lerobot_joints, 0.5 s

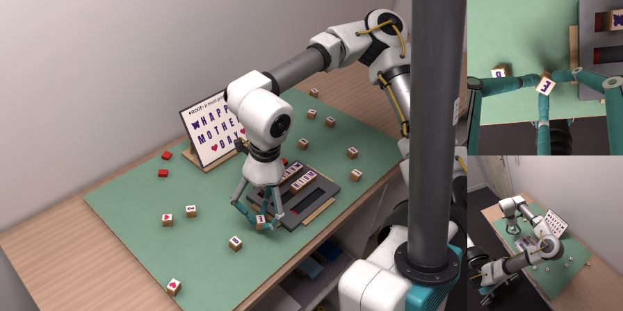R joints 139 29 -101 117 -62 82 30, 406 -4 60, 0 0 -100, -59 -81 0, 20, tips 0 -14 197, 16 7 199, -16 7 199. Torso joints 153. Base. Camera 17 447 780, 54 -52 -66, -69 -72 0
{"j1.pos": 139.3, "j2.pos": 28.6, "j3.pos": -101.1, "j4.pos": 117.4, "j5.pos": -62.0, "j6.pos": 82.4, "j7.pos": 29.9, "grip.pos": 11, "thumb_x.pos": 0.0, "thumb_y.pos": -13.6, "thumb_z.pos": 197.2, "index_x.pos": 16.1, "index_y.pos": 7.0, "index_z.pos": 198.8, "middle_x.pos": -15.9, "middle_y.pos": 7.0, "middle_z.pos": 198.8, "t1.pos": 153.4, "forward.pos": 0.0, "left.pos": 0.0, "turn_left.pos": 0.0}

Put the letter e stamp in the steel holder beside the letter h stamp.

{"j1.pos": 136.0, "j2.pos": 49.0, "j3.pos": -97.5, "j4.pos": 120.7, "j5.pos": -66.0, "j6.pos": 93.5, "j7.pos": -15.9, "grip.pos": 3, "thumb_x.pos": 0.0, "thumb_y.pos": -8.1, "thumb_z.pos": 196.1, "index_x.pos": 1.2, "index_y.pos": 1.8, "index_z.pos": 193.8, "middle_x.pos": -2.2, "middle_y.pos": 1.2, "middle_z.pos": 194.2, "t1.pos": 152.4, "forward.pos": 0.0, "left.pos": -0.1, "turn_left.pos": 0.0}
